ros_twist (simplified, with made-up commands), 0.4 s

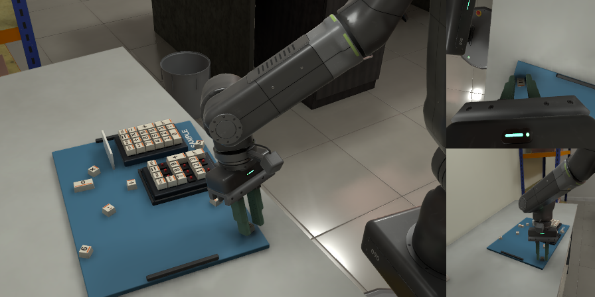R 427 -104 33, -11 24 -97, 91 41 0, 23. Base. Camera 697 492 685, -28 -75 -60, -94 35 -1

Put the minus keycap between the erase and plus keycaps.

twist: {linear: {x: 0.000, y: 0.000, z: -0.001}, angular: {x: 0.00, y: 0.00, z: 0.00}}
gripper: {position: 0.012}
cmd_vel: {linear: {x: 0.000, y: 0.000}, angular: {z: 0.000}}
